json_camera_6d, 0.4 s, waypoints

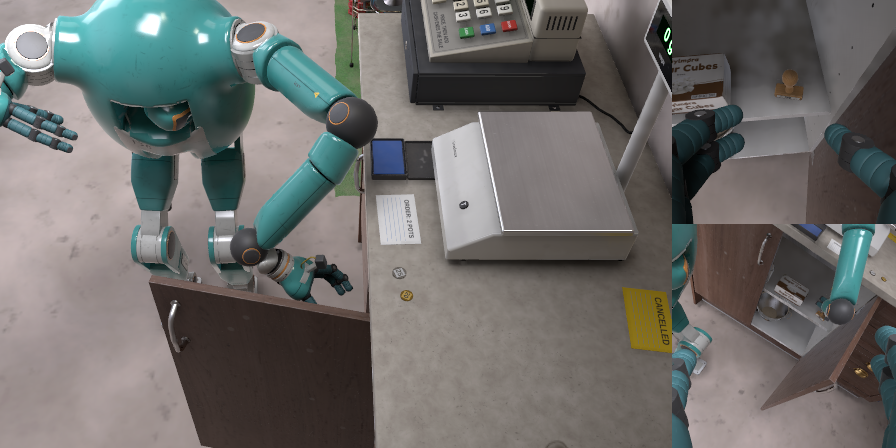R -485 -166 1266, 79 27 55, 44 37 -82, 126, tips 0 -75 146, 12 74 147, -12 74 147. L 8 161 1459, 73 50 47, -12 77 -63, 59, tips 0 39 145, 12 -38 147, -12 -37 147. Camera 1945, 1 -66 -76
{"right": {"position": [-0.485, -0.166, 1.266], "rotation": [0.423, -0.890, -0.169, 0.445, 0.367, -0.817], "gripper": 0.126, "thumb": [0.000, -0.075, 0.146], "index": [0.012, 0.074, 0.147], "middle": [-0.012, 0.074, 0.147]}, "left": {"position": [0.008, 0.161, 1.459], "rotation": [0.674, -0.401, -0.621, -0.124, 0.767, -0.630], "gripper": 0.059, "thumb": [0.000, 0.039, 0.145], "index": [0.012, -0.038, 0.147], "middle": [-0.012, -0.037, 0.147]}}

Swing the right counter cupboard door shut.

{"right": {"position": [-0.460, -0.131, 1.256], "rotation": [0.486, -0.846, -0.218, 0.414, 0.442, -0.796], "gripper": 0.108, "thumb": [0.000, -0.063, 0.146], "index": [0.012, 0.062, 0.147], "middle": [-0.012, 0.062, 0.147]}, "left": {"position": [0.002, 0.127, 1.429], "rotation": [0.696, -0.386, -0.605, -0.125, 0.764, -0.633], "gripper": 0.095, "thumb": [0.000, 0.060, 0.145], "index": [0.012, -0.058, 0.147], "middle": [-0.012, -0.058, 0.147]}}
